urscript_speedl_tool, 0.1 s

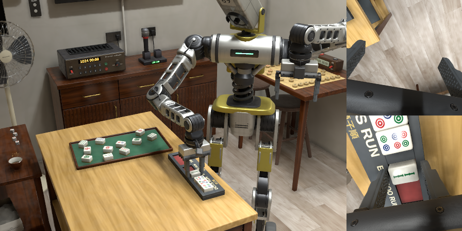R 63 867 1365, 1 100 0, -92 1 -39, 48. L 393 526 1278, 0 100 0, 98 0 -22, 110. Base. Camera 903, -1 42 91, 100 2 0

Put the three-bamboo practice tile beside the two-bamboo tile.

speedl(in_tool([0.000, -0.001, -0.071, 0.00, 0.00, 0.00]), a=5) # right
rq_move(132) # right
speedl(in_tool([0.000, 0.000, 0.000, 0.00, 0.00, 0.00]), a=5) # left
rq_move(0) # left
set_base([0.000, 0.000, 0.00])
